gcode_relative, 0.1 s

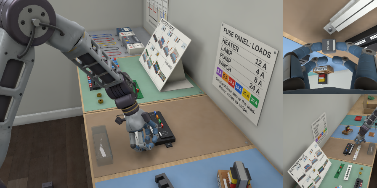R 698 -347 36, -8 -45 -89, 98 -19 1, 24, tips 18 -21 131, 18 19 131, -18 13 128, -18 -13 128. Base. Camera 13 -491 681, 83 21 -52, 24 -97 -1

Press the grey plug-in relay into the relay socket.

G91 G1 X9.0 Y1.9 Z-0.7 A3.3 B0.0 C5.9 S9.0
M100 (middle) 0.0 1.1 0.2
